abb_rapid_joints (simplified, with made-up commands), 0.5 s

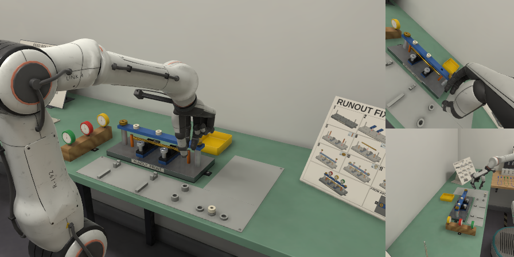R joints 6 -13 123 9 40 -40, 546 14 130, 1 1 -100, 98 20 1, 29, tips 21 41 176, 34 92 178, 9 92 177, -14 57 94, -30 55 85. Torso joints 373. Base. Camera -307 -487 651, 79 45 -42, 49 -87 0
MoveAbsJ [5.8,-12.9,123.2,8.9,40.4,-39.9], v10, fine, tool0;
g_MoveTo 29.3;
Set_thumb [21.0,41.5,176.5];
Set_index [33.7,91.8,177.7];
Set_middle [8.7,92.4,177.4];
Set_ring [-13.9,57.2,93.8];
Set_little [-30.5,55.4,84.5];
Set_torso [373.1];
Set_base [0.0,0.0,0.0];

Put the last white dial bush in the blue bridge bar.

MoveAbsJ [26.0,-14.5,129.7,24.9,49.9,-80.0], v300, fine, tool0;
g_MoveTo 29.6;
Set_thumb [21.1,40.9,176.6];
Set_middle [8.7,93.1,177.4];
Set_ring [-13.9,57.1,93.9];
Set_little [-30.1,55.4,84.6];
Set_base [0.1,0.1,0.0];
